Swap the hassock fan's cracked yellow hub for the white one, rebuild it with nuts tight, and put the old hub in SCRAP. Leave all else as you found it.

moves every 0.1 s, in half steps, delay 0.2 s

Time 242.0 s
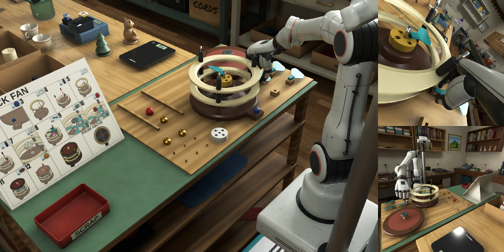C539 R562710587504599511435494576010t520544677i522588678m509562599r485559586l468558579e598610463

R501460498m500500503l501498504
R501436498m500500503r500500503
R501420498m500500503
R498406499r500501502l501500501
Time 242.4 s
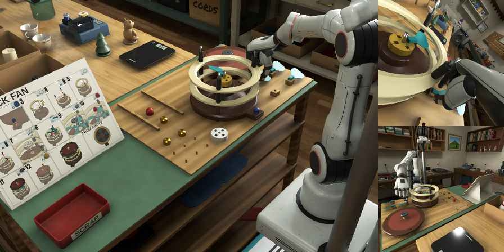C539 R562703587504599511435494576010t521544677i522588678m509562603r486556591l469555584e598610460

R496396501
R485402502498492499500
R466420503498478501500
R448446506496462501500
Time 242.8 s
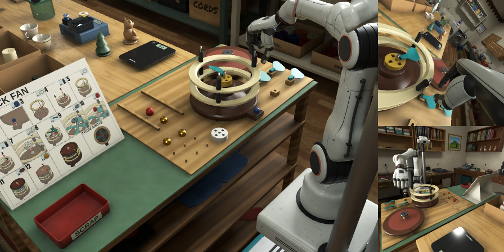C539 R560682587504599512433494574010t521544677i522589678m509562605r486556593l470555585e599610457

R435472508495448503500
R427490502495440503500
R420498489494436505500
R426502476494438505500
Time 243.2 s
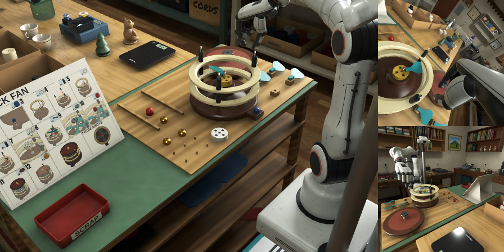C539 R547674588499600510411495546010t521544677i522589678m509562605r486556593l470555585e597611469

R436502469493438504500
R441502460491436504500
R449502454491438502500
R454502451493442502500
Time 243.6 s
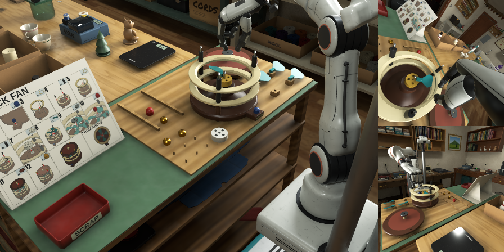C539 R532674581495600504400495500010t521544677i522589678m509562605r486556593l470555585e593615483

R463502456493452502500
R474502467494466500500
R483500479494480500500
R493500488496490501500
